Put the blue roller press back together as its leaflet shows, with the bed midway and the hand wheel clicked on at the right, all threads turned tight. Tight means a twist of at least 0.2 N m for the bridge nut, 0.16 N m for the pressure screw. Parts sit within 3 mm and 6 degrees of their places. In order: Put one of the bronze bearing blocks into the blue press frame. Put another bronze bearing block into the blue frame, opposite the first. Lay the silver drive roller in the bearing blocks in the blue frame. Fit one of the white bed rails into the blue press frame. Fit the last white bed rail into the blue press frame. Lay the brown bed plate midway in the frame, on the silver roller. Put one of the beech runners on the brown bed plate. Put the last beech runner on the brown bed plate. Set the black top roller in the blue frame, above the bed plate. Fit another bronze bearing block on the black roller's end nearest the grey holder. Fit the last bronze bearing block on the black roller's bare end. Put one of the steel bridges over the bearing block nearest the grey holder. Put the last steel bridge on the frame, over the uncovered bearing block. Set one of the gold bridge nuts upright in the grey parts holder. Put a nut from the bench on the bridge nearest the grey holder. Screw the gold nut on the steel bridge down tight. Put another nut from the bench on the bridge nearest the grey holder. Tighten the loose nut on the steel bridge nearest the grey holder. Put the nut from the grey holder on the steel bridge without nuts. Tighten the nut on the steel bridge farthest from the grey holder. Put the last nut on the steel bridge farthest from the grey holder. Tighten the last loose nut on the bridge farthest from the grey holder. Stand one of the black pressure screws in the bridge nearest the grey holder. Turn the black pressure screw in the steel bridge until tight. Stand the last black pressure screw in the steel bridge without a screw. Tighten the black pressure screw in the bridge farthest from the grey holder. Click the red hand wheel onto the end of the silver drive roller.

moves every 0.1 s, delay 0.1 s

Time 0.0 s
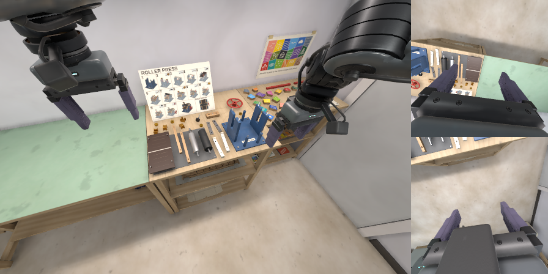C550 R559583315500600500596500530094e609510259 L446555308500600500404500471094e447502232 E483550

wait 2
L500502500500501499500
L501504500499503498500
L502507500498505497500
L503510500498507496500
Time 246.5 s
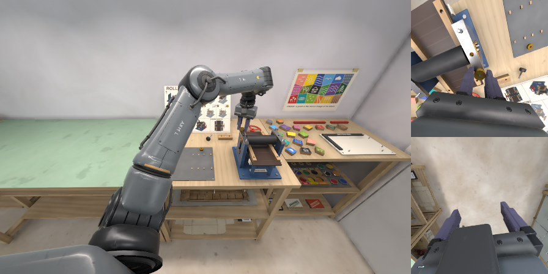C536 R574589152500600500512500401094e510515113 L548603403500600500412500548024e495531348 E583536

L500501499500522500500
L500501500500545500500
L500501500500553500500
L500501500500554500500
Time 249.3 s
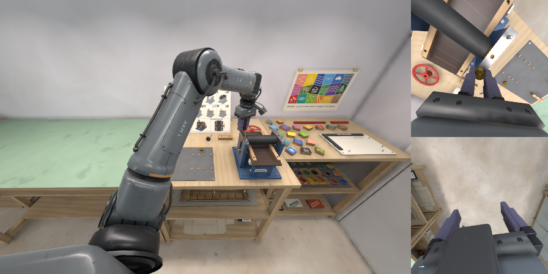C536 R574589152500600500512500401094e510515113 L548603404500600500403500477022e495519337 E583536

L501500499499532500500
hold
L500500500500501500500
hold
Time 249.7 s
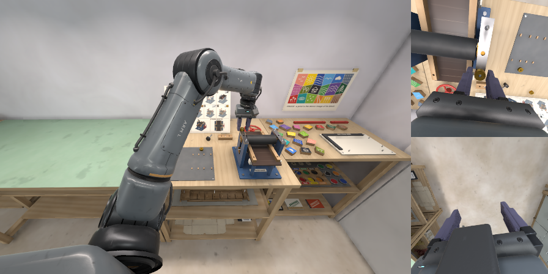C536 R574588152500600500512500401094e510515113 L548603403500600500400500505032e496520337 E583536

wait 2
L500500500500477500500
L500500500500454500500
L500500500500446500500
L499500500500445500500e498509511
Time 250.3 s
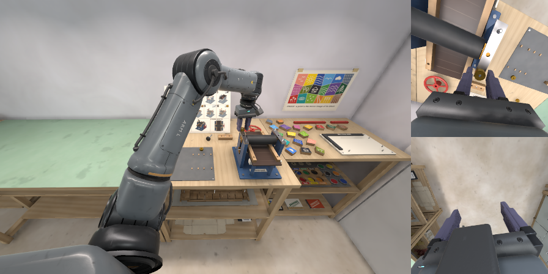C536 R574588152500600500512500401094e510515113 L548603403500600500404500470032e495520339 E583536

L500500500500446500500
L500500500500446500500
L500500500500446501500
L500500500500446501500
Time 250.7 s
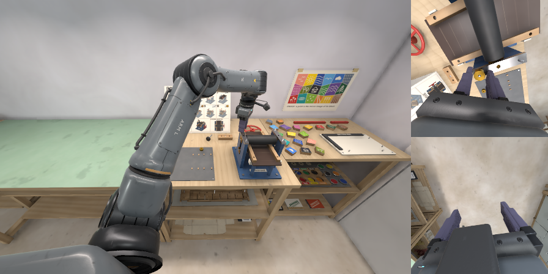C536 R574589152500600500512500401094e510515113 L548603403500600500458500409032e494524343 E583536

L500501500500446500500
L500500500500446500500
L500500500500446501500
L500500500500446501500e502506503
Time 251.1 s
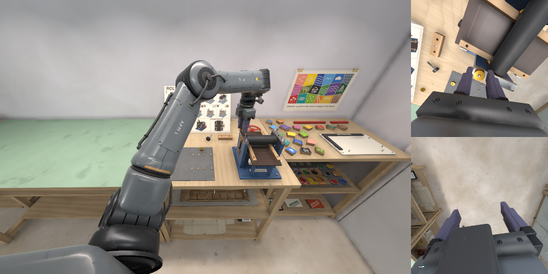C536 R574589152500600500512500401094e510515113 L548603403500600500540500408032e494529346 E583536

L500501500500446500500
L500500500500446500500e499502502
L500500500500446500500e500499499
L500500500501446501500e500498498
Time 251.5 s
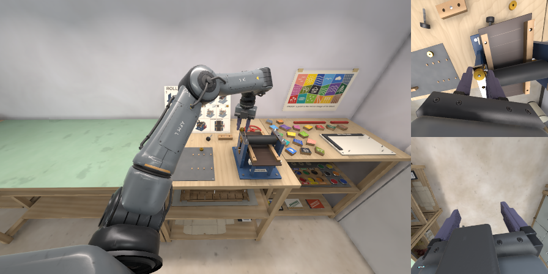C536 R574589152500600500512500401094e510516113 L548603403500600499597500478032e495531348 E583536

L500500500500445501500e500499498
L500500500500445500500e500499500
L500500500500445500500e499500500
L500500500500446500500e500500500
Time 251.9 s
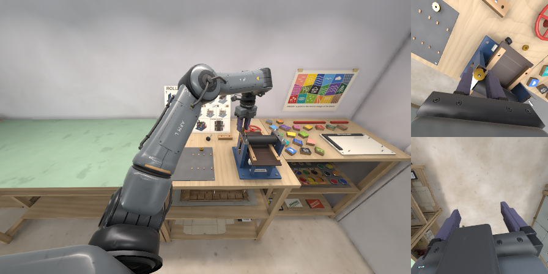C536 R574589152500600500512500401094e510515113 L548603403500600500587500549032e495530347 E583536

L500500500500446500500e500501500
L500500500500445500500e500501501
L500500500500446500500e500500500
L500500500500446500500e501500500
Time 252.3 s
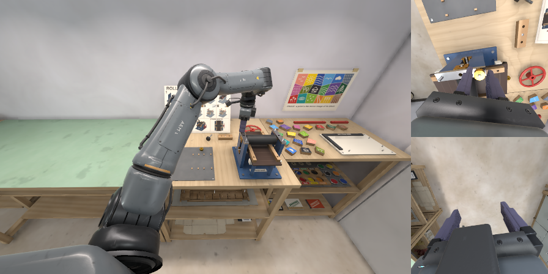C536 R574588152500600500512500401094e510515113 L548603403500600500522500598032e495530348 E583536

L500500500500445500500e501500500
L500500500500445500468e500499500
L500500500500446500500e500499500
L500500500500449500500
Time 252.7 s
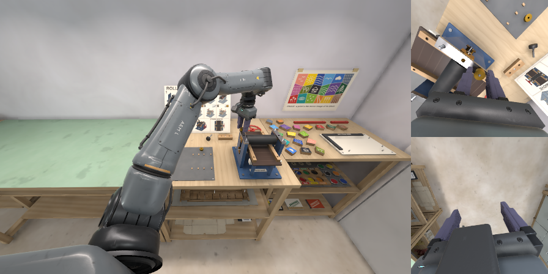C536 R574588152500600500512500401094e510515113 L548603403500600500442500582032e495530347 E583536

L500500500500469500500
L500501499500494500500
L500501499500521500500
L500501499499542500500
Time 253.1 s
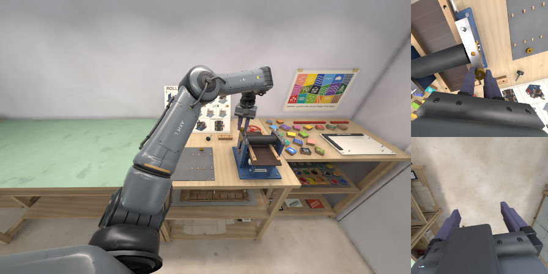C536 R574589152500600500512500401094e510515113 L548603403500600500412500547023e495531348 E583536

L500501500499551500500
L500501500500553500500
L500501500500553500500
L500501500500553500500
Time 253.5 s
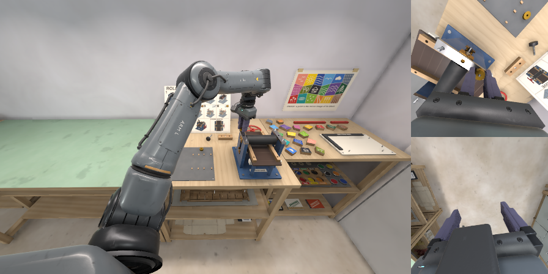C536 R574589152500600500512500401094e510515113 L548603403500600500465500594022e494528346 E583536

L500501500500553500500
L500501500500552500500
L500501500500552500500
L500501500500553500500
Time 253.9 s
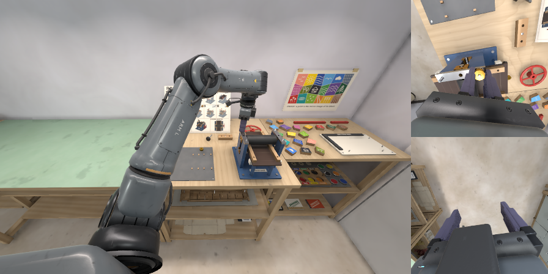C536 R574589152500600500512500401094e510515113 L548603403500600500543500590022e494524342 E583536

L500501500500553500500
L500501500500552500500
L500501500500552500500
L500501500500553500500e502498497
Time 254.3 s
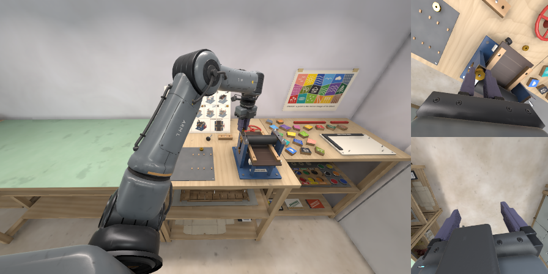C536 R574589152500600500512500401094e510515113 L548603403500600500595500531022e495520339 E583536

L500501500500553500500
L500501500499552500500e500501501
L500501500499552500500e499502503
L501501500500552500500e500501502
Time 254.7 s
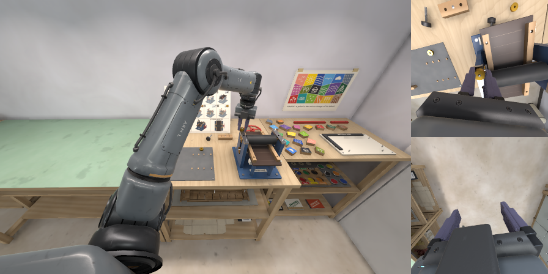C536 R574588152500600500512500401094e510515113 L548603403500600500588500452022e495519337 E583536

L501501500500552500500
L501501500500553500500e500501500
L501501500500553499500
L501501500500552499500e499501502
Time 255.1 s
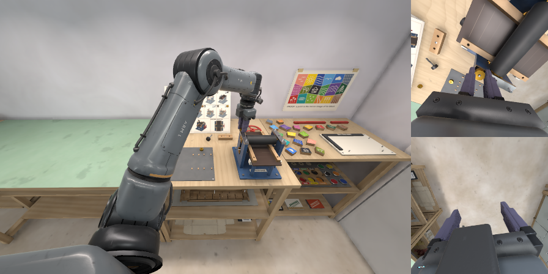C536 R574589152500600500512500401094e510515113 L548603403499600500526500403022e496520337 E583536

L501500500500552500500e499502503
L501500500499553500500
L501500500499553500500e500501501
L501500500500552500500
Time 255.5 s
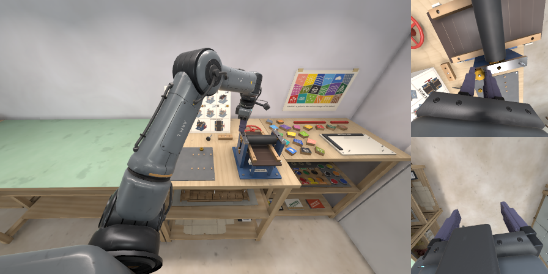C536 R574589152500600500512500401094e510515113 L548603403499600500448500415022e496519337 E583536

L501500500500552500500e499501501
L501500500499549500500
L500500500499531500500
hold
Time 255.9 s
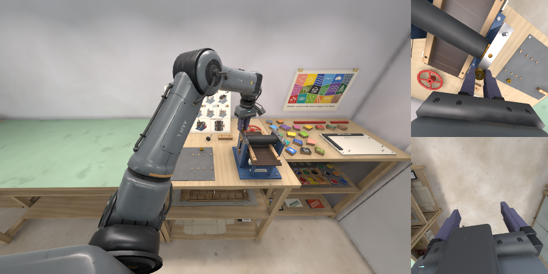C536 R574589152500600500512500401094e510515113 L548603403499600500403499476022e496520337 E583536

hold
hold
L501500500500501500510
hold
hold
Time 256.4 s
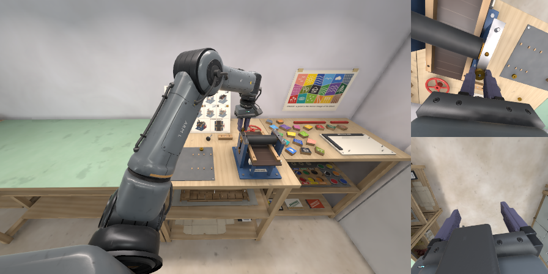C536 R574588152500600500512500401094e510515113 L548603403499600500401499485022e496519337 E583536

L500500500
L499500500500488500500e496502505
L499500500500465500500
L500500500500450500500
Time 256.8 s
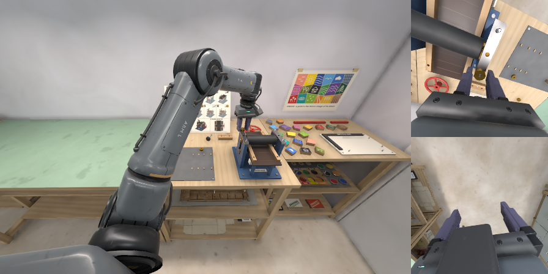C536 R574589152500600500512500401094e510515113 L548603403500600500402500478032e495520338 E583536

L500501500500446500500
L500500500500446500500
L500500500500446500500
L501500500500446501500
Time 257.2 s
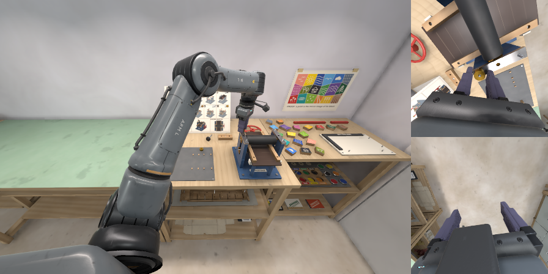C536 R574589152500600500512500401094e510515113 L548603403500600499448500415032e494523342 E583536

L500501500500446501500e502512509
L500500499501446500500
L500500500500446500500
L500500500500446500500
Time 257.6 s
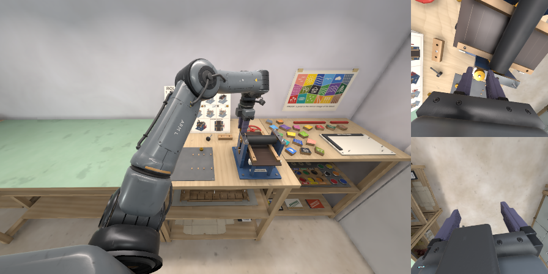C536 R574589152500600500512500401094e510515113 L548604403500600500528500404032e494527346 E583536

L500500500500446501500
L500500500500446501500e503505501
L500500500500446500500e500500500
L500500500500446500468e499499500
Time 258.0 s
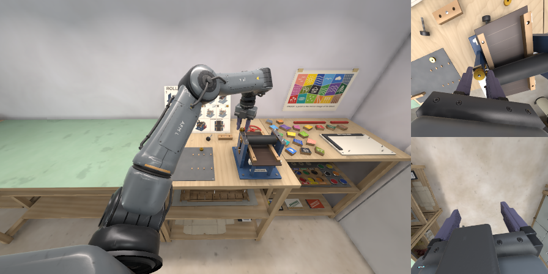C536 R574589152500600500512500401094e510515113 L548603403500600500590500457032e495531348 E583536

L500500500500445500500e500500500
L500501500500458500500
L500501500500481500500
L500500500500507500500
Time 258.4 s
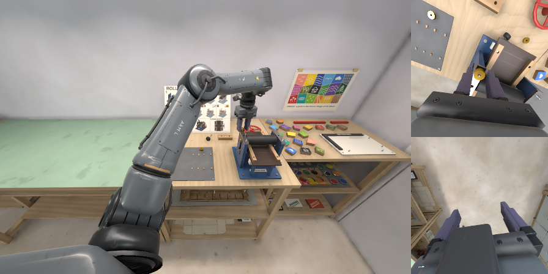C536 R574589152500600500512500401094e510515113 L548603403500600500595500531032e494531348 E583536

L500500500500532500500
L500500500500535500500
L500500500500518500500
hold
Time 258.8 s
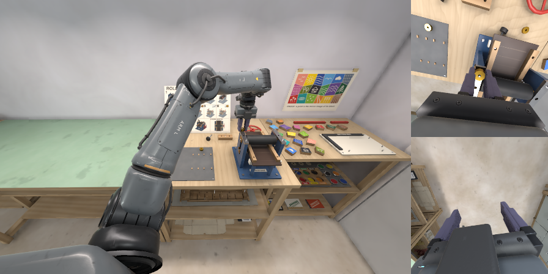C536 R574588152500600500512500401094e510515113 L548603403500600500600500501022e494529347 E583536

L500500500500502500500
hold
L500500500500502500514
hold
hold
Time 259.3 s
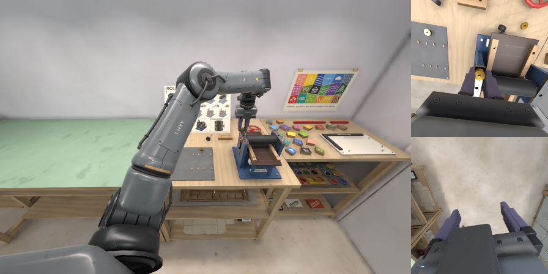C536 R574589152500600500512500401094e510515113 L548603403500600500600500497022e494529347 E583536

hold
hold
hold
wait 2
L500490500
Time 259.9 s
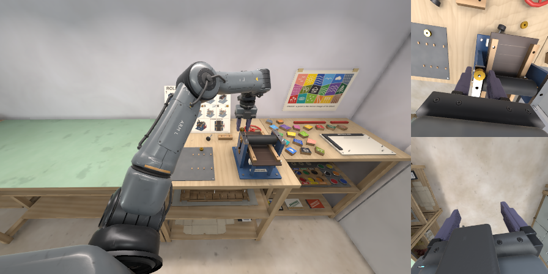C536 R574589152500600500512500401094e510515113 L548603403500600500600500496036e494529347 E583536

L499482500
L495483503
L487490508500501500500
L475498514500504500500
